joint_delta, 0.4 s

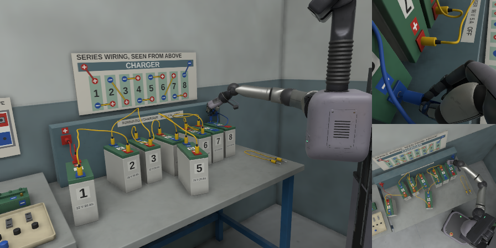R joints 83 78 105 69 -90 -46 -57, 573 -524 214, 34 -49 -80, 83 55 1, 0, tips 11 31 104, 14 46 105, 6 37 58, -8 34 52. Torso joints 699. Base. Camera 244 927 503, 31 -92 -22, -95 -31 -4

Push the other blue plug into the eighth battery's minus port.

R479500486494515526491500t502510497i502490496m500500495r500500497 B500500500
